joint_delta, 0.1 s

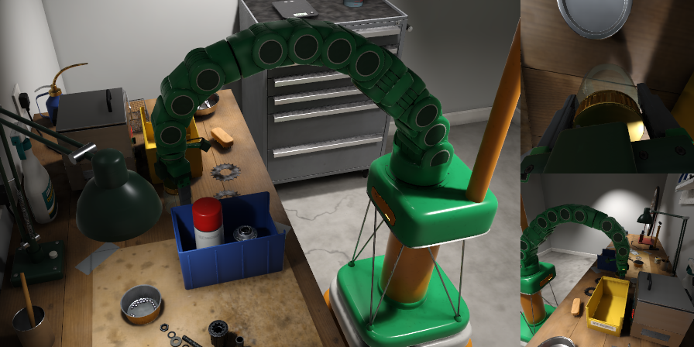R joints -7 16 4 15 -6 25 -19, 771 19 40, 0 0 -100, 37 -93 0, 75. Camera 812 1074 898, -19 -77 -61, -97 25 -1

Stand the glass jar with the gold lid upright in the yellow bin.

R500499500498500503500491
